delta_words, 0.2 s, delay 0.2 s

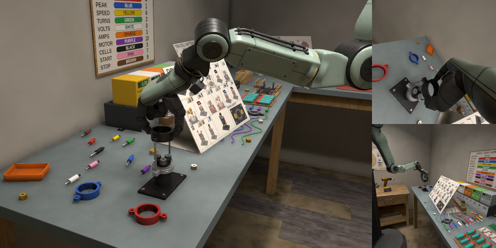R -56 285 752, 6 96 27, -97 0 24, 33, tips 20 20 148, 20 92 150, 8 54 76, -13 52 68. Base. Camera 443, 0 34 94, 100 -1 0

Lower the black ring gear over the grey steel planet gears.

R right 2 down 16 near 1 ccw 1 close 15t499508499i500493499m500500500r500499500
